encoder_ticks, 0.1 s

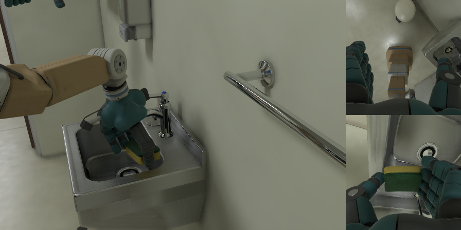R joints -8 56 93 -130 71 120, 397 -593 921, 22 -9 -97, 49 87 3, 80, tips 0 -56 181, 43 49 184, 14 49 184, -14 49 184, -43 49 184. L joints 89 -8 30 16 -110 122, 641 -82 1251, 0 0 -100, 0 -100 0, 156, tips 0 97 180, 43 -93 183, 14 -93 183, -14 -93 183, -43 -93 183. Torso joints 692. Camera -300 -1045 1448, 80 39 -46, 42 -91 -3
1957,2686,3101,570,2853,3418,80,0,-56,181,43,49,184,14,49,184,-14,49,184,-43,49,184,3060,1956,2388,2231,791,3439,156,0,97,180,43,-93,183,14,-93,183,-14,-93,183,-43,-93,183,692

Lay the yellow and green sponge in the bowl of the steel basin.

1964,2616,3137,510,2866,3352,65,0,-53,181,43,49,184,14,49,184,-14,49,184,-43,49,184,3063,1956,2382,2231,795,3439,156,0,97,180,43,-93,183,14,-93,183,-14,-93,183,-43,-93,183,692
